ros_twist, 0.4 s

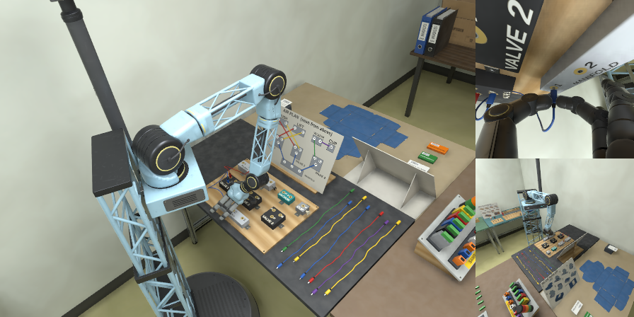R 283 247 67, -54 44 -72, -65 -76 2, 5, tips 0 -17 158, 30 94 177, 0 12 161, -30 94 177. Camera 100 -960 1393, 17 74 -66, 94 -32 -11

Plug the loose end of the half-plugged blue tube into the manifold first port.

twist: {linear: {x: 0.000, y: 0.001, z: -0.009}, angular: {x: 0.00, y: 0.00, z: 0.00}}
gripper: {position: 0.000}
thumb: {thumb_x: 0.000, thumb_y: 0.012, thumb_z: -0.010}
index: {index_x: 0.000, index_y: 0.000, index_z: 0.000}
middle: {middle_x: 0.000, middle_y: -0.020, middle_z: -0.015}
ring: {ring_x: 0.000, ring_y: 0.000, ring_z: 0.000}
